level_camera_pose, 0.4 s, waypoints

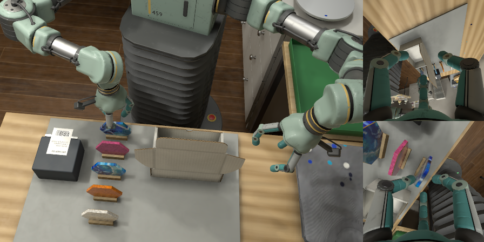R -151 928 572, 0 100 1, 7 0 100, 41, tips 0 -28 147, 25 14 147, -25 14 147. L 267 769 390, -34 94 3, 7 5 -100, 69, tips 0 43 147, 37 -22 147, -37 -21 147. Camera 1854, 5 85 52, 100 -6 0
R462732393500600501507500600041t500500500i500500500m500500500 L567692347466594503507505400069t500500500i500500500m500500500

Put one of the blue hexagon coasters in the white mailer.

R462740393500600500507500600028t500508500i494497500m506497500 L567692347466594503507505400070
